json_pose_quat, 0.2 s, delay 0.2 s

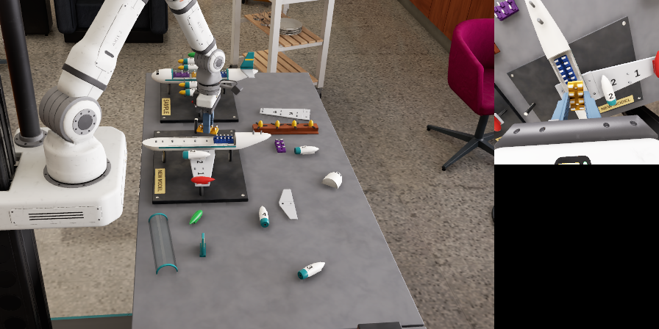R 410 297 146, -1 0 -100, -32 -95 0, 27. Base. Camera 288 -1293 1073, 13 82 -55, 99 -12 5
{"arm": {"position": [0.410, 0.297, 0.146], "rotation": [0.000, 0.987, -0.161, -0.003], "gripper": 0.027}, "base": [0.000, 0.000, 0.000]}

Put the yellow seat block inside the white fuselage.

{"arm": {"position": [0.391, 0.302, 0.120], "rotation": [0.002, 1.000, -0.009, -0.002], "gripper": 0.000}}
